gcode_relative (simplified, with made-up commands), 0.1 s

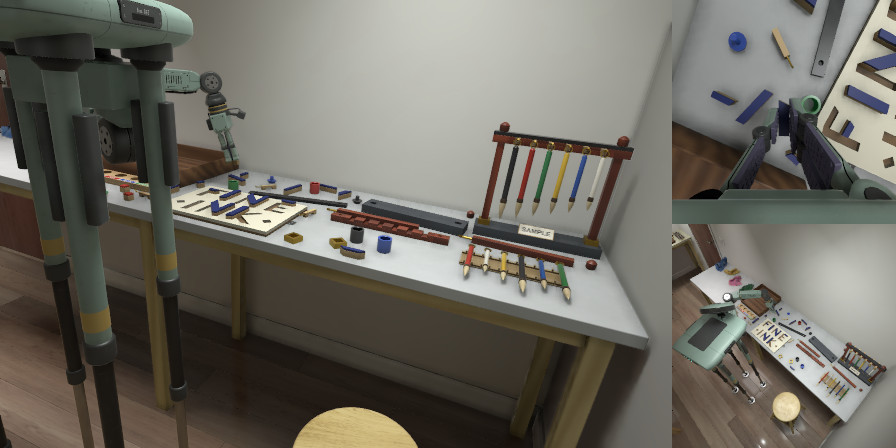R 677 -89 917, 6 -27 -96, -98 -18 -1, 13. Base. Camera -710 -598 1243, 93 8 -36, 12 -99 8

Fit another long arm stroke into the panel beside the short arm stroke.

G91 G1 X-18.2 Y-0.3 Z-0.9 A-0.2 B0.0 C-3.9 S0.0
